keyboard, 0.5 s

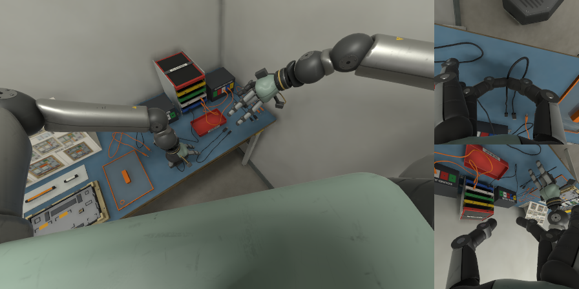R 80 417 420, -70 68 22, -30 0 -95, 34, tips 0 -27 144, 23 102 129, 0 25 146, -23 100 132. L -166 691 286, 4 100 4, -74 6 -67, 0, tips 0 9 130, 23 -85 142, 0 -5 131, -23 -83 143. Base. Camera 757, 0 88 48, 100 0 0

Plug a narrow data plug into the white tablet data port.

L> r100 w5 i3 e11 j1 index 0 3 2 ring 0 1 0
